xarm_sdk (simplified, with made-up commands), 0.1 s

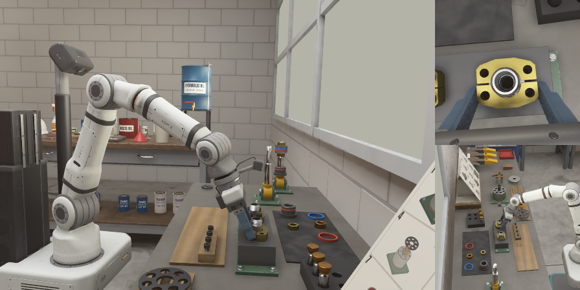R 629 -133 80, 43 4 -90, 10 -99 0, 72. Base. Camera 679 -957 397, -16 98 -13, 99 17 2
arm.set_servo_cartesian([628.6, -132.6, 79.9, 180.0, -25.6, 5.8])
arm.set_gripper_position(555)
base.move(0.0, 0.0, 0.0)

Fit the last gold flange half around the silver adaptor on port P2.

arm.set_servo_cartesian([630.1, -132.7, 79.1, 179.9, -25.6, 5.8])
arm.set_gripper_position(470)
base.move(-0.1, 0.0, 0.0)
